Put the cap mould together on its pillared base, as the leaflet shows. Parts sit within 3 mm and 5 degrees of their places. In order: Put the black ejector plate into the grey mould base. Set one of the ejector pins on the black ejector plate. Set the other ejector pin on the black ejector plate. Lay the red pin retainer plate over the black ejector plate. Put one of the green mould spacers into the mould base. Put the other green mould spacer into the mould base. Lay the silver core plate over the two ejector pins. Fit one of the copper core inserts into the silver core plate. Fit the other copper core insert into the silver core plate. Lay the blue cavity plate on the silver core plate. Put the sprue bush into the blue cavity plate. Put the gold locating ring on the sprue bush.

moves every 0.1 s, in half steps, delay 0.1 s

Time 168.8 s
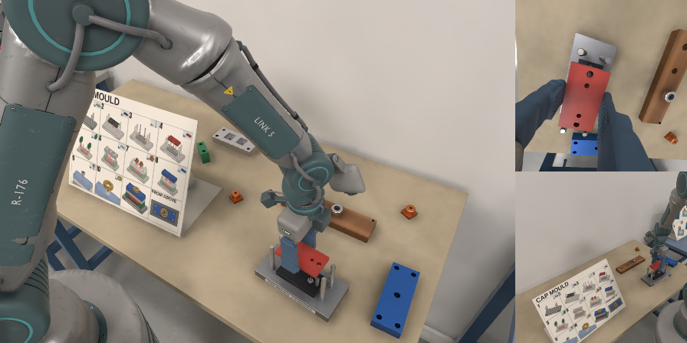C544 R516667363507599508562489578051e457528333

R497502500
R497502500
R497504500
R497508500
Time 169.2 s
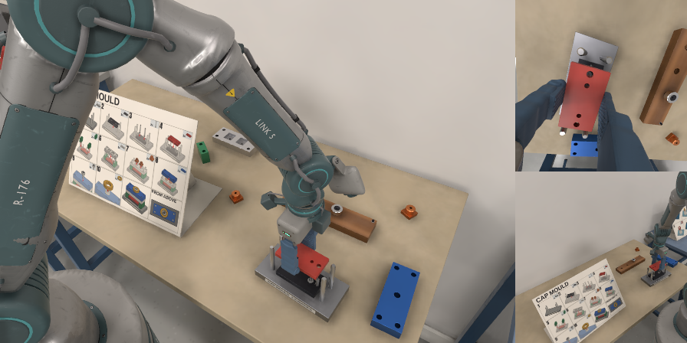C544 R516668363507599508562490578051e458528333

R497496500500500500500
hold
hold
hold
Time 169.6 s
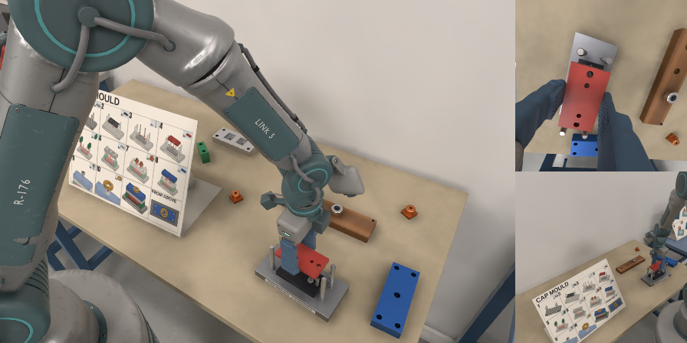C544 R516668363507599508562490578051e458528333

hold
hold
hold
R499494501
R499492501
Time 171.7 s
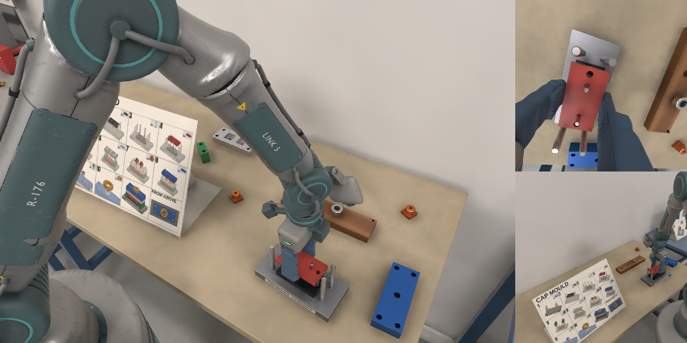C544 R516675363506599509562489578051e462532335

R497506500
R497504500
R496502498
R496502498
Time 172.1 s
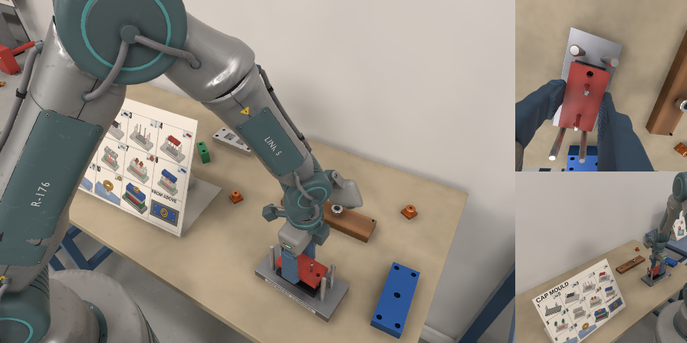C544 R516677363506599509562489578051e464533336

R497502500
R497502500
R497502500
R497504500
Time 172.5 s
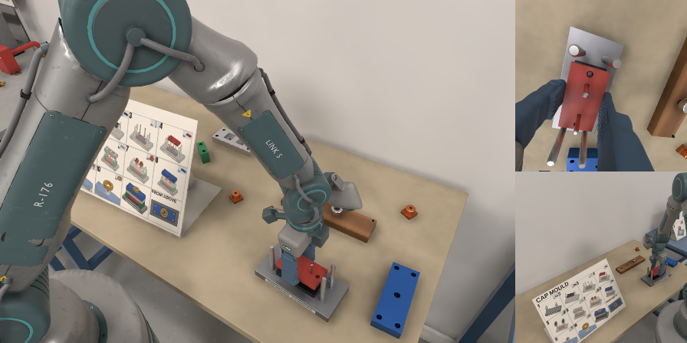C544 R516678363506599509562489578051e465534336

R497506500
R497508500
R497508500
R497506500
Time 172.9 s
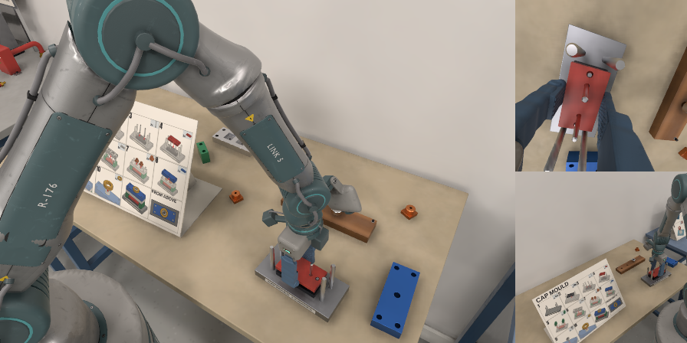C544 R516681363506599509562489578051e466535337

R497504500
R497504500
R497502500
R497502500
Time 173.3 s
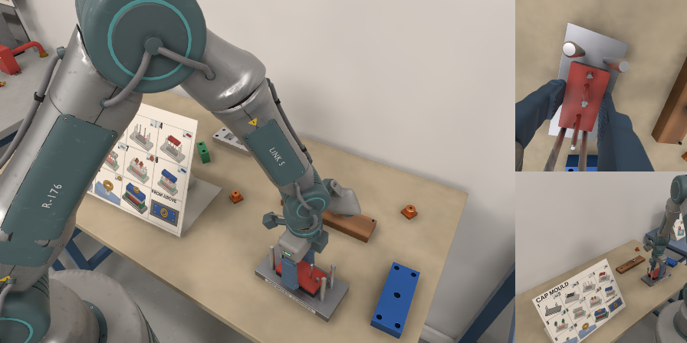C544 R516683363506599509562489578051e468536337

hold
hold
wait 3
R496496501
hold
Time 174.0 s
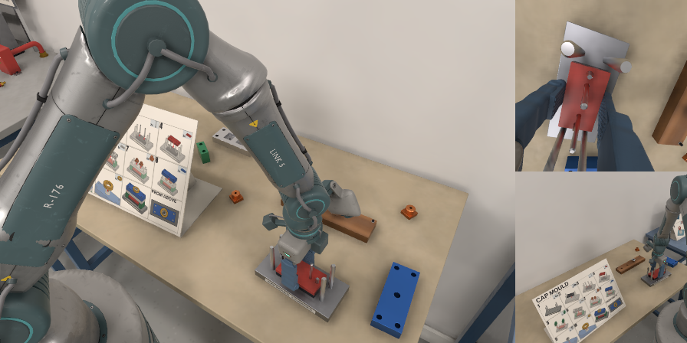C544 R516684363506599509562489578051e468537337

hold
R496498501500500500513
hold
hold
hold
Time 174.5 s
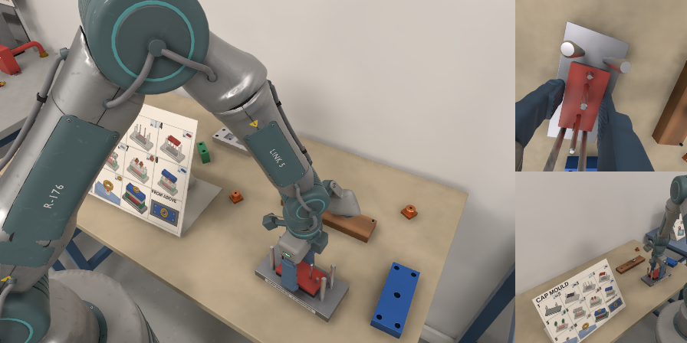C544 R516684363506599509562489578061e468537338

hold
R499498501
R500492503
R500472503
R499448501
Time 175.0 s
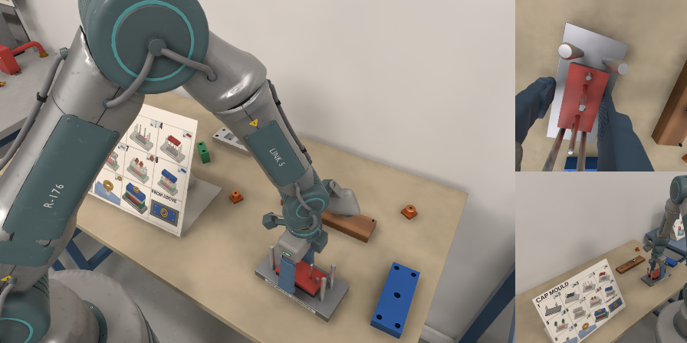C544 R516683363506599509562489578064e468537338

R497422500
R497404500
R497400508500498500500
R494414527499492501500
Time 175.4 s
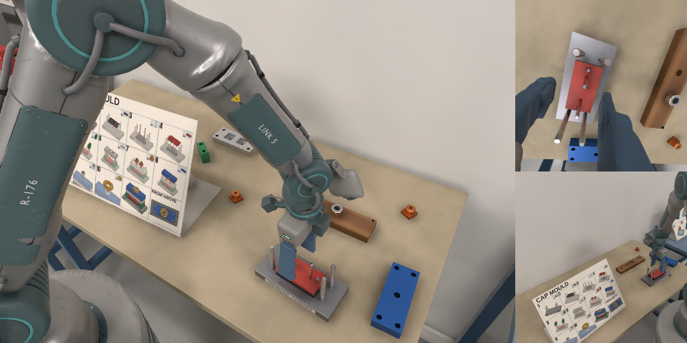C544 R516668364507599509562489578064e458528333

R492452560499486501500
R490490593500482500513
R487514605500478500500
R484520603500478500500
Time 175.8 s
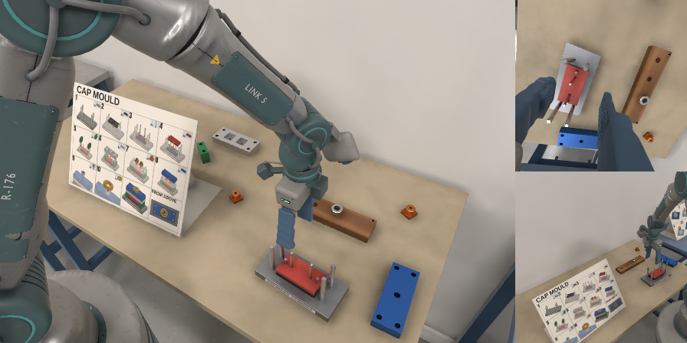C544 R515657376506599509555490583064e452526336

R484520602502478499500
R485520603503478501500
R484520603503478501500
R479520602502480499500
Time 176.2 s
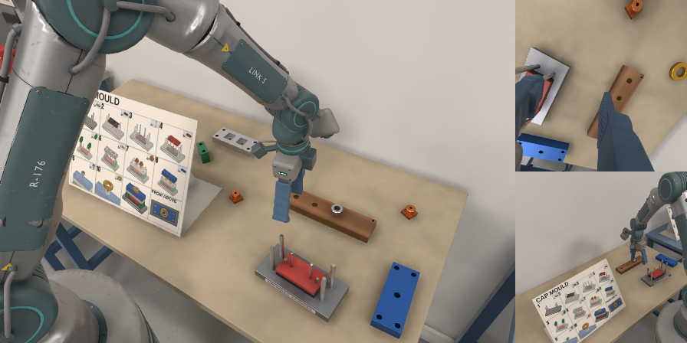C544 R512661398504600509540490591077e455532349

R473518600502480499500
R467516600503478501500
R460516595503478501500
R453514592502478499500
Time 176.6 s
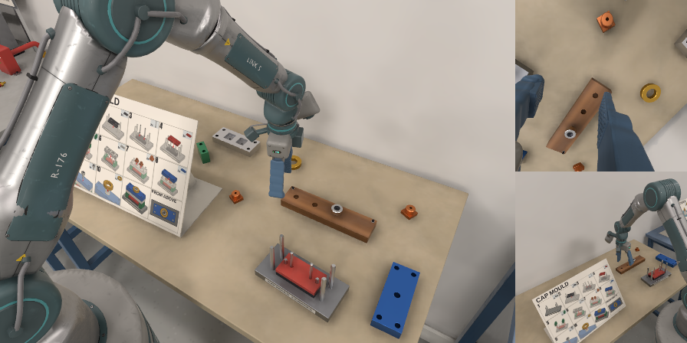C544 R506666421502600509525491596077e455540362

R445512587502478499500
R439508583502480500500
R430506577502480500500
R423504571502478502500
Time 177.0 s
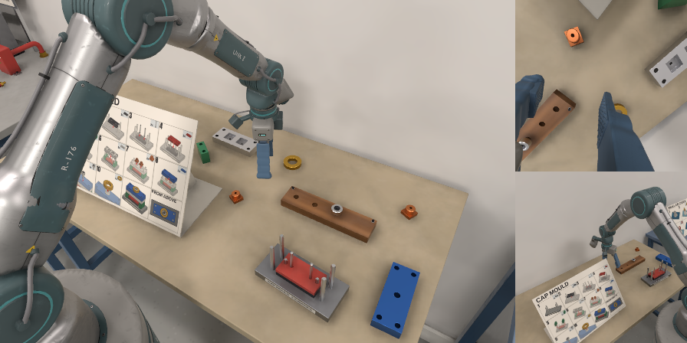C544 R495669441501600509509491599077e450546373

R418502566502478502500
R415500561502478500500
R413500555502480500500
R411496552502480500500
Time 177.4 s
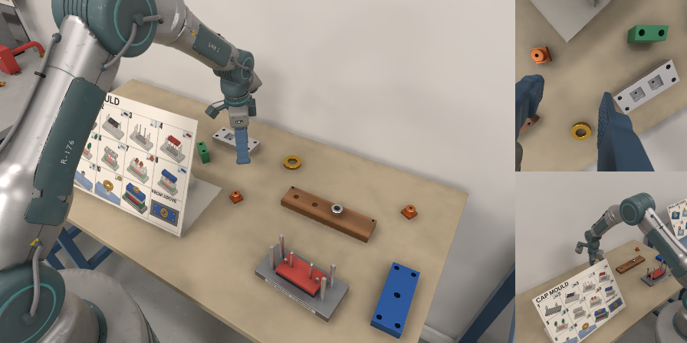C544 R477670456500600509493491599077e442549381

R409496550502478502500
R410498551502478502500
R414504550502480500500
R420512546502482500500
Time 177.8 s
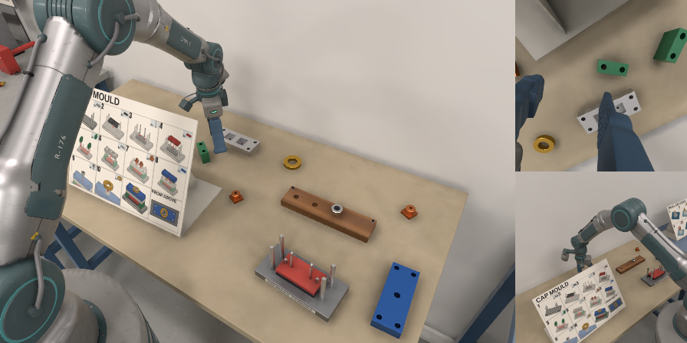C544 R457670468498600510477490597077e432552387

R444522530502486502500
R469526515501490502500
R491514504
R499502498
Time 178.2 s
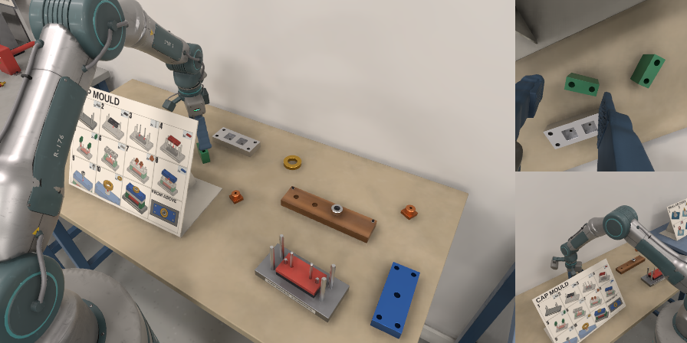C544 R444675476496599510466490594077e427557392

hold
R499496498500500500500
hold
hold
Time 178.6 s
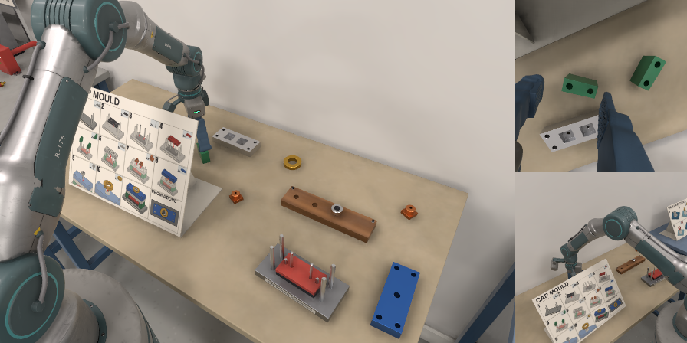C544 R444675476496599510466489593077e427558393

hold
hold
R502496494
R504496493
hold
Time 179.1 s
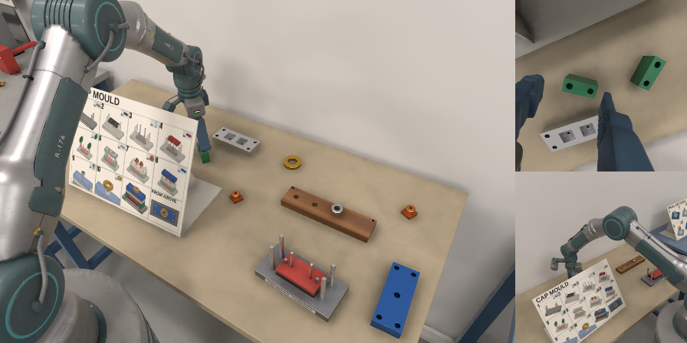C544 R444675476496599510466490593077e427557393

hold
hold
R495508496
R491520495
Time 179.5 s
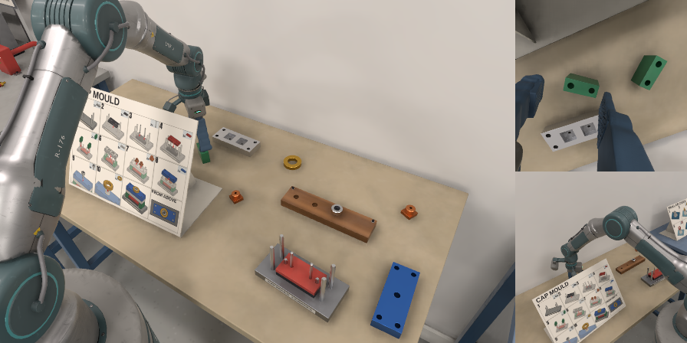C544 R445676475496599510466489593077e427557392

R491534495
R497538497
R499534496
R501522496
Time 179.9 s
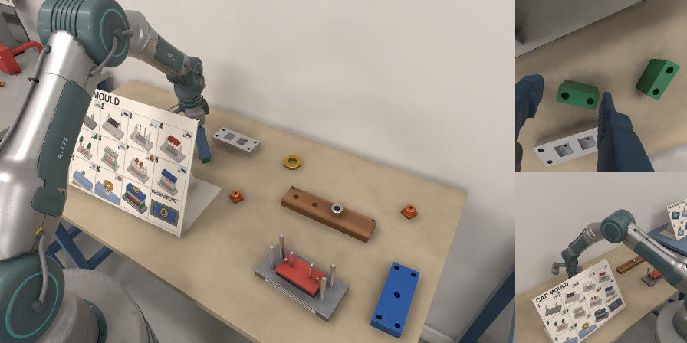C544 R443683475496599509466490593077e427561395

R500510494
R500502492
hold
hold
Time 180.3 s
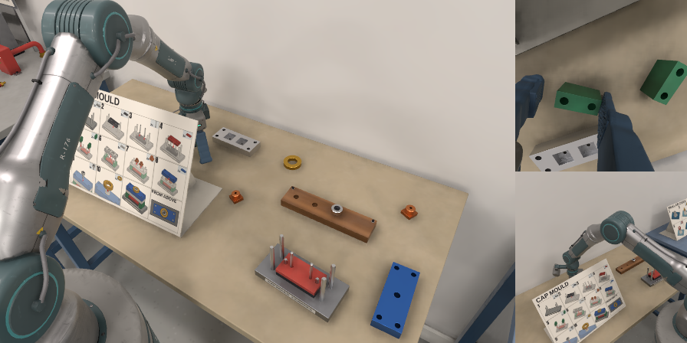C544 R443686474496599510466490593077e427562395

hold
R501498498500500500460
R501498498500500500460
R499496497500500500460
R499496497500500500460
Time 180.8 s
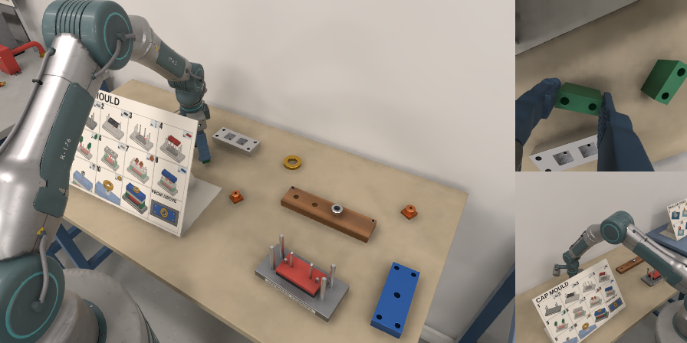C544 R444686474496599509466490593058e427563396

R499496497500500500490
R501496498500500500490
R501496498500500500490
hold
hold
R499496496
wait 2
R501486496
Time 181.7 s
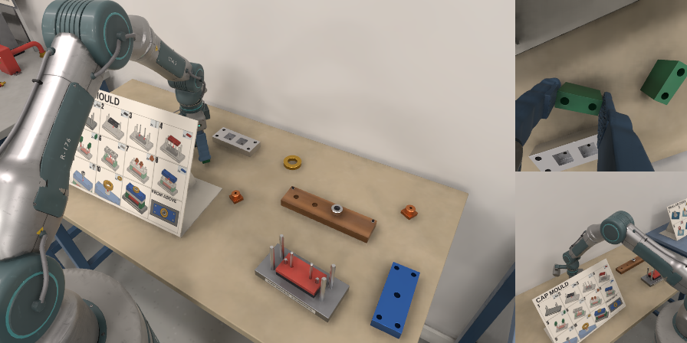C544 R443686474496599510466490593059e427562395

R504474495500502500500
R526466483501508498500
R550464465500514500500
R576472453500516500500
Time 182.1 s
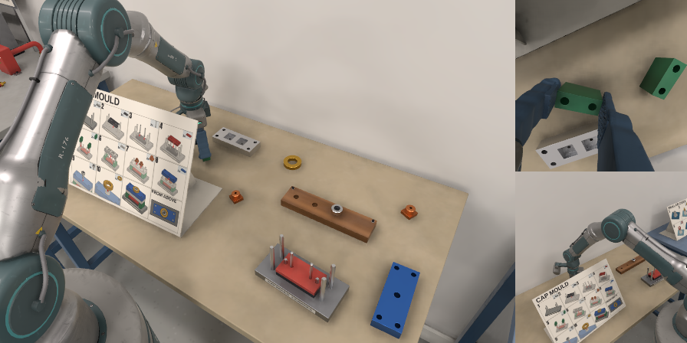C544 R446683473497599510468490594059e428560394

R590484444498518500500
R594492440498520500500
R594494439500520500500
R593494438500520498500
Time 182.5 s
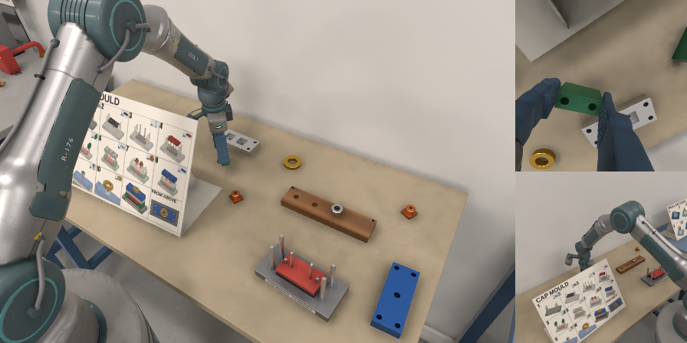C544 R464680462497599510482489598059e438555387

R592492436498522498500
R590490433498522498500
R585488427498520500500
R578484420498520500500
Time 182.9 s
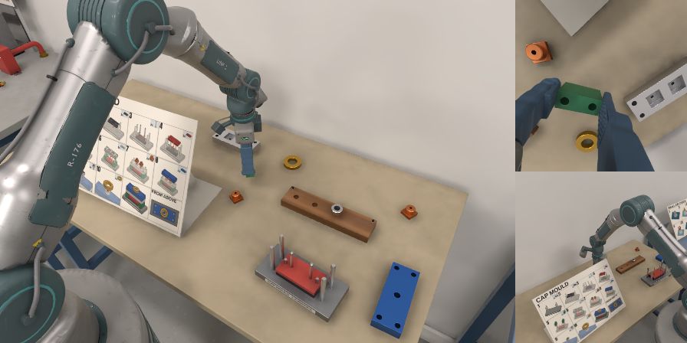C544 R485679449499599511498489599059e448552380

R572480415498520498500
R567476410500520498500
R561474408498520498500
R555472404498520500500
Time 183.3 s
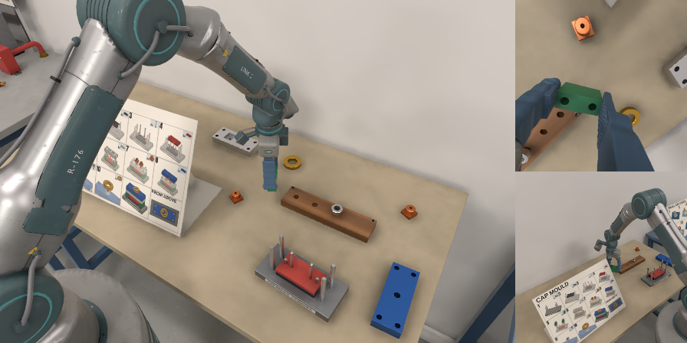C544 R501676431501599511513489599059e455547369

R550470403498520500500
R544466399498520499500
R538466398497520499500
R532464398498520501500
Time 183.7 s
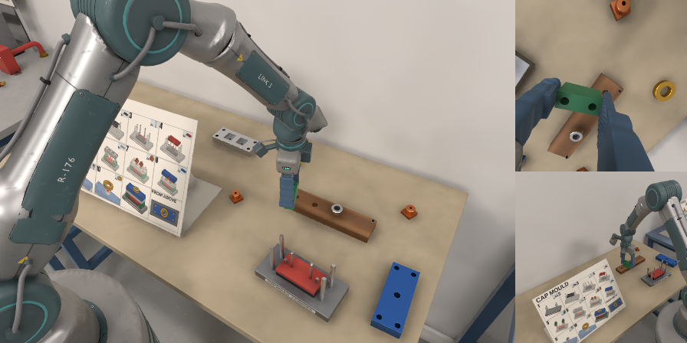C544 R513670410503599511528489595059e459540357

R529464398498520501500
R526462397497520499500
R525462396497520499500
R527462397498520501500
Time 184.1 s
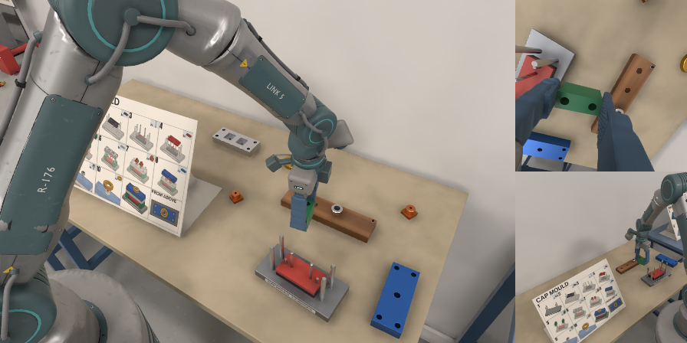C544 R520664387505599510542489590059e459533344

R525464397498520501500
R527466397497520499500
R523474404497520500500
R519492428497516500500
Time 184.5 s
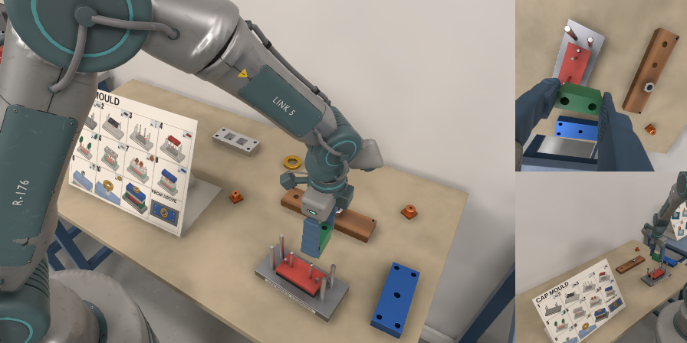C544 R526657365506599510555489583059e458527331

R510512456497510500500
R503512482
hold
hold
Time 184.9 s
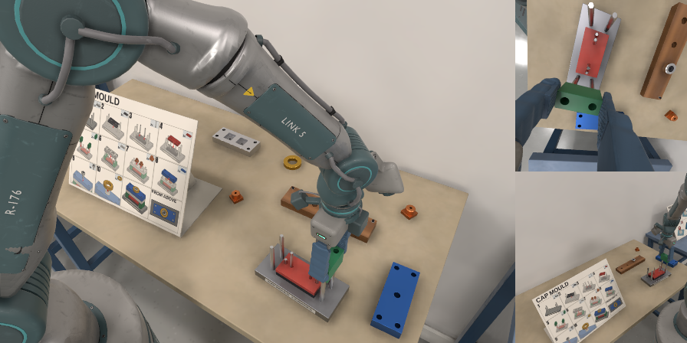C544 R529658353507599508562489578059e459527327

hold
hold
R496496501
R494496502
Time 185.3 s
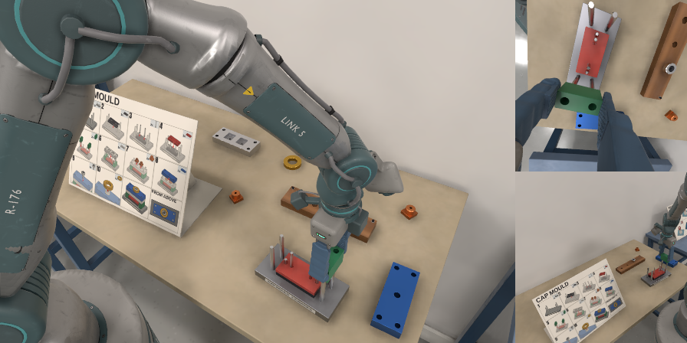C544 R529658353507599508562489578059e459527327

hold
hold
hold
R497498500
R497500500500502500500
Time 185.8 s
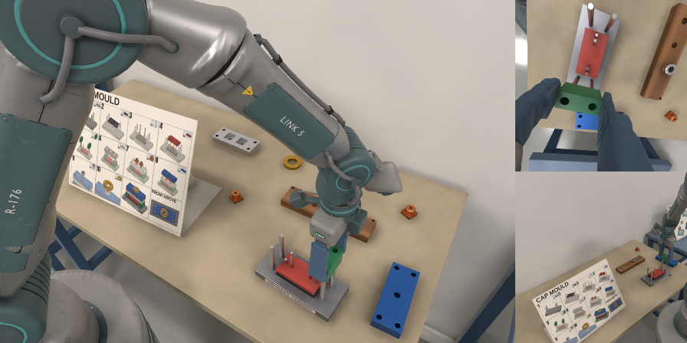C544 R529658354507599508562489578059e459527327

R497502500
R497502500
R497502500
R497502500
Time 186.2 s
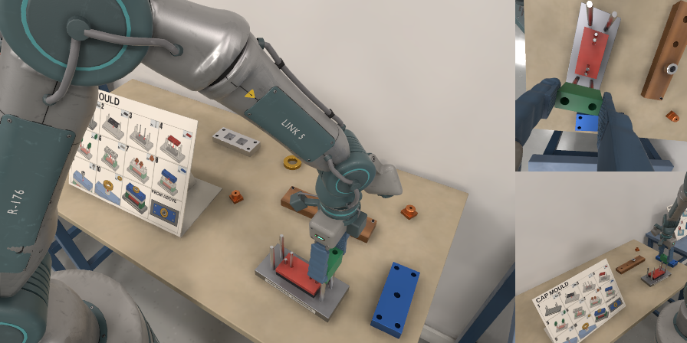C544 R529659354507599508563489577059e460528327

R497502500
R497502500
R497502500
R497504500
